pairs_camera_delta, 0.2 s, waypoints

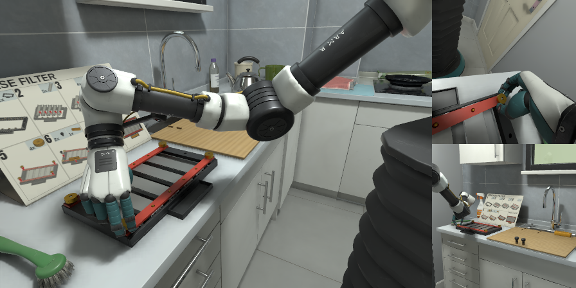R -165 141 446, 2 90 43, 28 41 -87, 20, tips 14 29 124, 24 63 126, 7 64 126, -10 40 66, -22 39 59. Base. Camera 359, -2 -90 -43

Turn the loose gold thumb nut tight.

position x=+1 y=+0 z=+2 rotation rx=+0.6 ry=+24.0 rz=+11.2 grip=-17 thumb thumb_x=+2 thumb_y=+14 thumb_z=-4 index index_x=-2 index_y=-8 index_z=-2 middle middle_x=-1 middle_y=-8 middle_z=-3 ring ring_x=+0 ring_y=+0 ring_z=-3 little little_x=+0 little_y=+0 little_z=-3 | base forward=+0 left=+0 turn_left=+0.0
